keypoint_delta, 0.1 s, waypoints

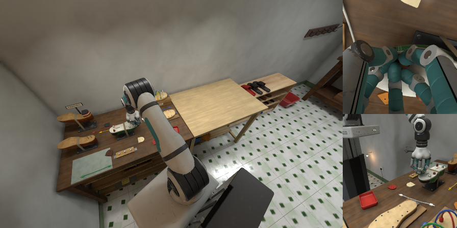R -296 846 645, 0 100 0, -96 0 27, 11, tips 0 -18 146, 12 -4 144, -4 14 145, -8 -2 143, -11 -12 148. Base. Camera 978, 0 75 66, 100 0 0

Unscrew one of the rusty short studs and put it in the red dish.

R494504498510501498491501502t500498500i506499502m510504502r494514503l491504499 B500500500
